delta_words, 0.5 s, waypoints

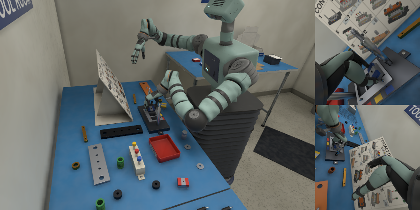R -80 378 1088, 0 100 0, -47 0 -88, 81, tips 13 -10 103, 18 89 104, 3 90 105. L 5 566 861, 0 100 1, 94 0 34, 23, tips 13 -12 104, 12 -58 105, 5 -37 55. Base. Camera 619, 4 53 85, 100 -7 0

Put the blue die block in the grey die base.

R right 0t500500500i500500500m500500500 L left 5 up 25 near 14 tipaway 0 close 15t503465489i506532485m500499497
